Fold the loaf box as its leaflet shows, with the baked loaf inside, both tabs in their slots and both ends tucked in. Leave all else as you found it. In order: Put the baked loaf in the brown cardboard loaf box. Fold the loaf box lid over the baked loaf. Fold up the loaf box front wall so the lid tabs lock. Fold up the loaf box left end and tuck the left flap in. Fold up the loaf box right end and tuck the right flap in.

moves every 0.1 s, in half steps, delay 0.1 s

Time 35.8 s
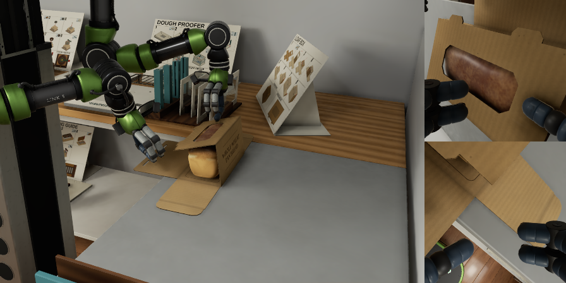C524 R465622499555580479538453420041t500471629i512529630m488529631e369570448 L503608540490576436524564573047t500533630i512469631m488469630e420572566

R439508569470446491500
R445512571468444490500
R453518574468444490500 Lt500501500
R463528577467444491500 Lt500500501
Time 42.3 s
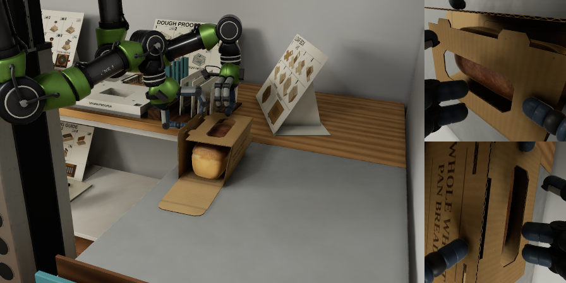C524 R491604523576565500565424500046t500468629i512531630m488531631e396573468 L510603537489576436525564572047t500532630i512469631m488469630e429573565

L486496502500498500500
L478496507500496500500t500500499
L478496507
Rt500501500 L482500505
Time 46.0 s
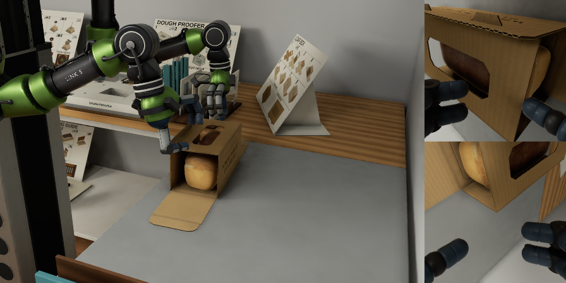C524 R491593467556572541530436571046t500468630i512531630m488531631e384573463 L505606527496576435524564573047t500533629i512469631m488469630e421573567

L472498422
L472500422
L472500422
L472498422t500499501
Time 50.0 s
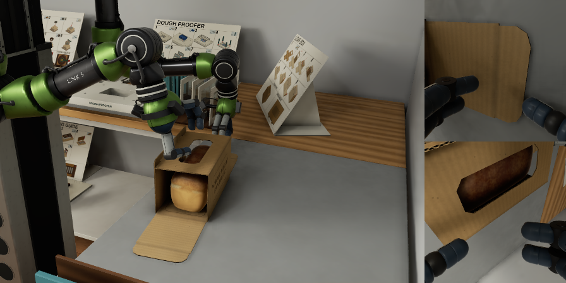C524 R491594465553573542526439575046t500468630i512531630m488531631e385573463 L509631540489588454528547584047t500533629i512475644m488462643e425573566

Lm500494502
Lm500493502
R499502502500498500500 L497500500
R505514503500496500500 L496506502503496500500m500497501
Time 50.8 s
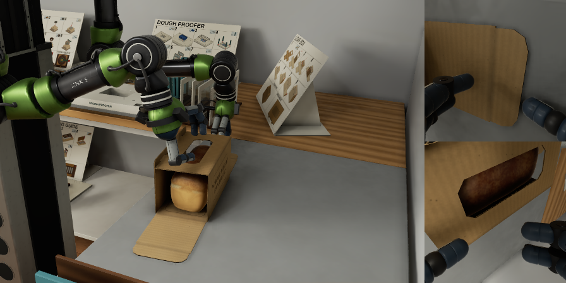C524 R493599466552573544522438576046t500468630i512531630m488531631e386573463 L508633541491590457525544586054t500533629i512471647m488453646e424573566

R507532505 L492524494510496497500
R500524503 L494518488
R499516502 L494510481
R497514500 L492508477499500502500
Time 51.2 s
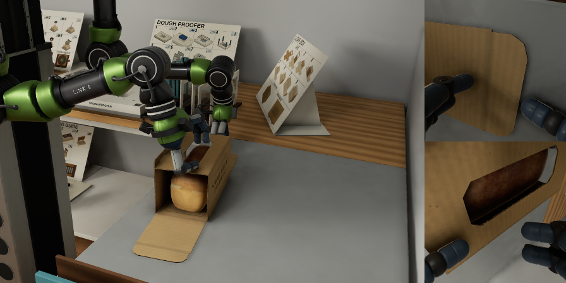C524 R495603466551573545520438576045t500469629i512531630m488531631e386573462 L507636540494592462524539589052t500531628i512471647m488453646e423573567

L493504475494500501500
L494496481490500503500
Rt500495503 L495484487488500504500
R498508503502500501500 L495470489488500504500
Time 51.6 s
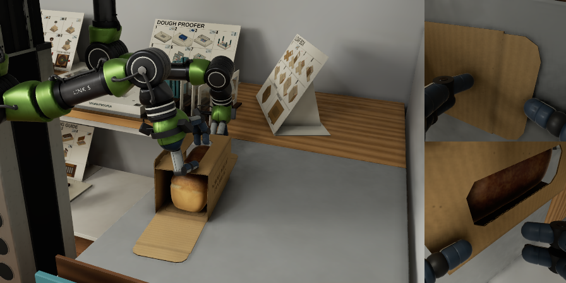C524 R495604466551573545520439577042t500471627i512531630m488531631e386573462 L506635538493592460523540589056t500535628i512471647m488453646e423573567

Rt500494503 L495452489489500502500
Rt500493504 L494432484
Rt500492504 L493418475
Rt500492504 L491412464
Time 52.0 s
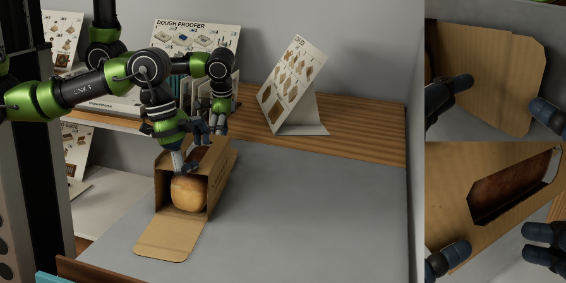C524 R495604466551574544521440577043t500471628i512531630m488531631e387573462 L506627537493590457523544587060t500538630i512471647m488453646e423573567

Rt500491504 L486410454500502500500
R498510503 L484416442503502500500
Rt500491504 L486430446
Rt500490504 L498476489499500502500t500497500
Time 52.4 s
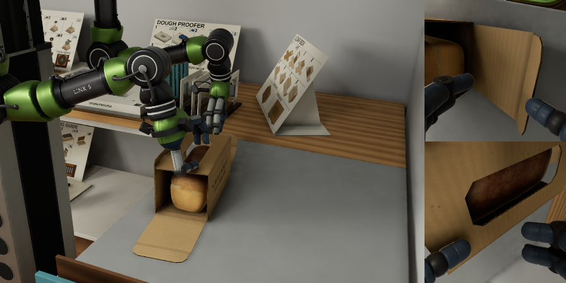C524 R495604466551574544521440577044t500470629i512531630m488531631e387573462 L504614530493590458524543587056t500535629i512471647m488453646e424573567

L510526539492500504500
Rt500489504 L518562569484500506500
L519576577477500506500
Rt500488504 L514578566474500506500
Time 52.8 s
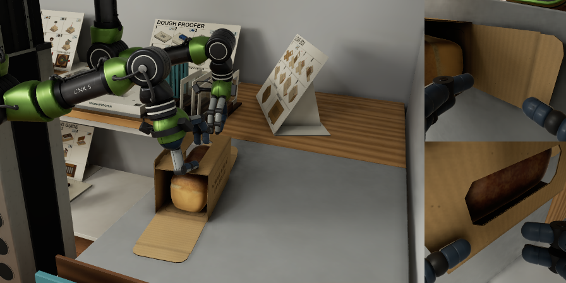C524 R495604466551574544521440577044t500470629i512531630m488531631e387573462 L506617535491588454523547585054t500533630i512471647m488453646e425573566

L512572550477500506500
Rt500488504 L505552531483498503500
L504528515
Rt500488504
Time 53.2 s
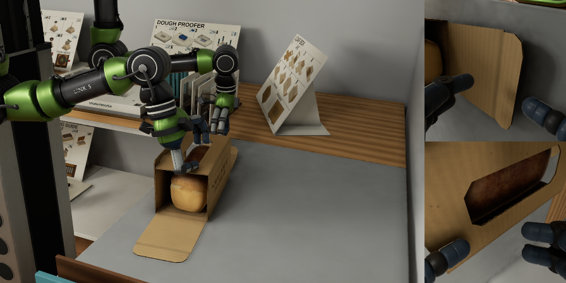C524 R495603466551574544521440577044t500469629i512531630m488531631e387573462 L507627542488581443521558578054t500532630i512471647m488453646e424573566

Rt500487504 L499504502500500500500
hold
L500500500
L500502497
Rt500487503 L497514490494500501500
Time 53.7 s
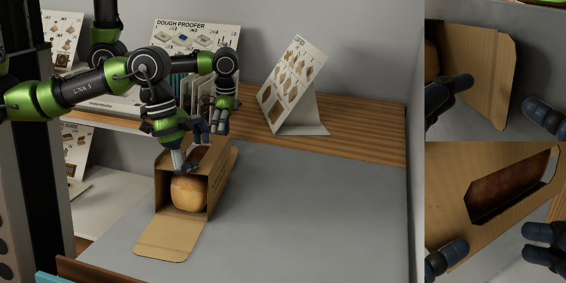C524 R495603466551574544521440577045t500469630i512531630m488531631e387573462 L507628543488581442521559578054t500532630i512471647m488453646e424573565

L494526481490498503500
Rt500486503 L491526471
L489520468503500500500
L491516464527500492500
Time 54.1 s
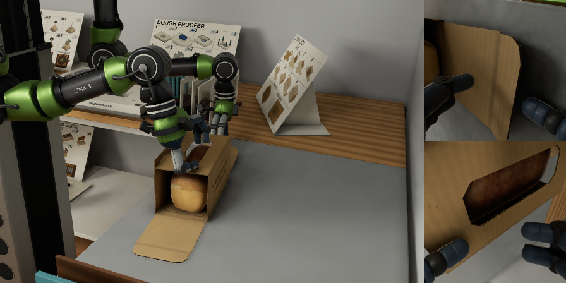C524 R495603467551574544521440577045t500468629i512531630m488531631e387573462 L506632540488579439520562576054t500532630i512471647m488453646e424573565

L490514466554500486500
L494504474564500482500
L497494483564500482500
L499490487560500484500
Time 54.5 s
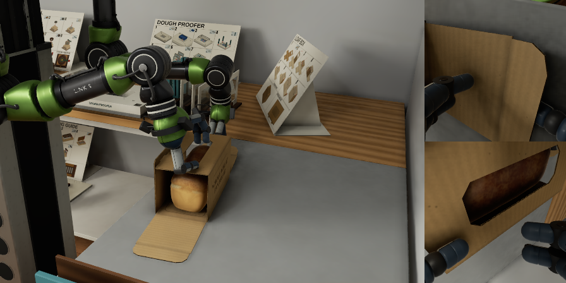C524 R495603467551574544521440577046t500468629i512531630m488531631e387573462 L505634535493592462523539589054t500532630i512471647m488453646e423573567

L499490484558500484500
L496494478549500486500
L494496471540500489500i500499500
L493500468527500492500i500497500
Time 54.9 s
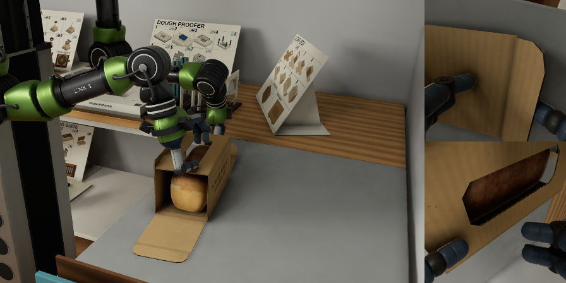C524 R495603467551574544521440577046t500468629i512531630m488531631e387573462 L505633534501600491525508596054t500533630i512473646m488453646e426573567

L493502465517500497500i500493501
L491504467504500501500i500490502
L494506471492500501500i500489502
L499504494472500502500
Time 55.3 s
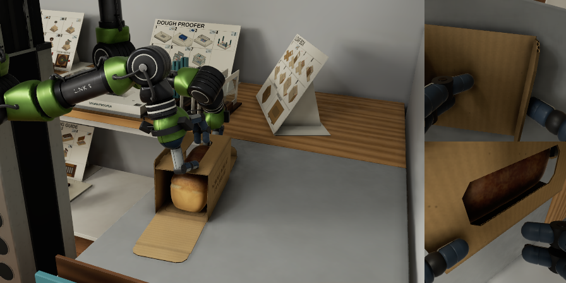C524 R495603467551574544521440577046t500468629i512531630m488531631e387573462 L504633529504600500525499597056t500534630i512470646m488453646e429573565

L505500521453498501500
L508496540438496498500i500506499
Rt500486504 L511494544432494496500i500508499
L507496535431490490500
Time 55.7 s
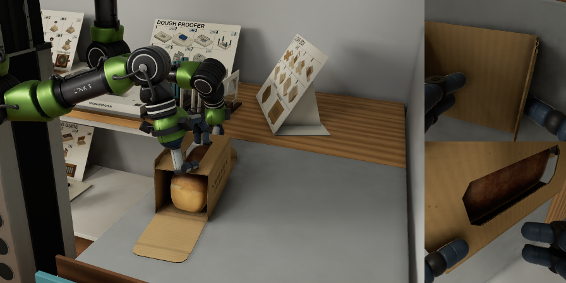C524 R495603467551574544521440577046t500468629i512531630m488531631e387573462 L504633532503597475524524594057t500533630i512465647m488453646e424573568

L505500518432486486500
L500502497435480484500
L494498481437474485500
L491488474441468493500
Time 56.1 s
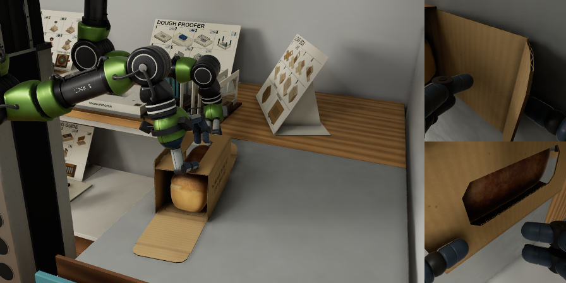C524 R495603467551574544521440577046t500468629i512531630m488531631e387573462 L505633533511581442520555581054t500533630i512470647m488453646e413571569

L490476476442464503500
L496466485442464513500
L498460496442466520500
L502456504441468525500
